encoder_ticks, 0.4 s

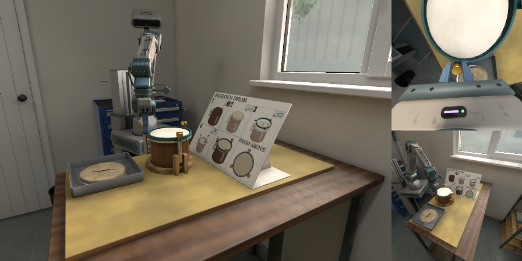R joints 12 21 -30 99 12 63 78, 455 -284 1027, 0 0 -100, 83 -56 0, 24. Torso joints 482. Base. Camera 1157 -790 1252, -64 72 -27, 75 66 0
2188,2289,1708,3171,2182,2768,2937,24,482,0,0,2048

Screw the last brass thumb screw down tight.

2089,2315,1573,3178,2243,2771,3530,13,482,0,0,2047
